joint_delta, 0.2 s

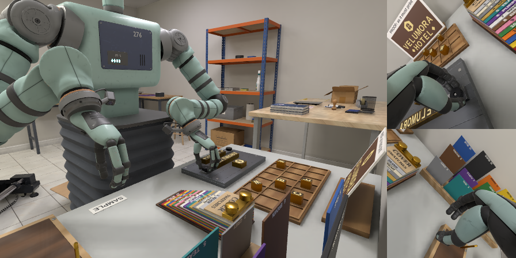R joints 6 34 -11 135 55 -111 68, 381 -250 143, 0 0 -100, 100 0 0, 33, tips 12 16 104, 18 62 105, 4 62 105. L joints 28 32 -70 123 39 -124 134, 322 93 36, 1 0 -100, -97 -23 -1, 20, tips 14 -23 104, 20 -55 106, 6 -57 105. Torso joints 318. Base. Camera 714 -420 303, -64 74 -22, 76 65 0

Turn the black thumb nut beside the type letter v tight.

R500500500500500499501501t500500500i500500500m500499500 L611617392536440778301482t500481493i498510496m499511496 B500500500
